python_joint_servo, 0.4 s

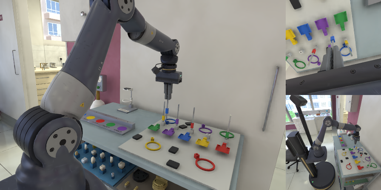R joints 5 36 66 0 72 -6, 596 -41 189, 10 0 -99, -2 100 -1, 4. Torso joints 492. Base. Camera -121 -366 383, 81 53 -24, 55 -83 4
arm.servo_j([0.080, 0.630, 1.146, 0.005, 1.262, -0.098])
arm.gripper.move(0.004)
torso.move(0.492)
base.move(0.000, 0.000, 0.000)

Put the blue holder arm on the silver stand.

arm.servo_j([-0.114, 0.581, 1.211, -0.011, 1.249, 0.099])
arm.gripper.move(0.000)
